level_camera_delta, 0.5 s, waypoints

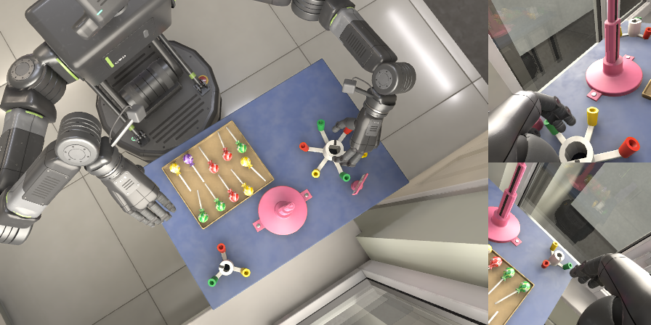R -203 869 84, 0 100 0, 67 0 -75, 96, tips 15 -12 123, 21 106 124, 4 106 125, -13 107 122, -28 104 102. L 229 1024 217, -40 91 -2, -4 0 100, 61, tips 15 -9 124, 24 -85 125, 6 -85 125, -10 -40 66, -21 -39 60. Camera 1899, -1 99 16, 100 1 0

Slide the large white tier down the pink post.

R500500500 L502539493500499500501t500500500i500501500m500499500r500499500l500500500
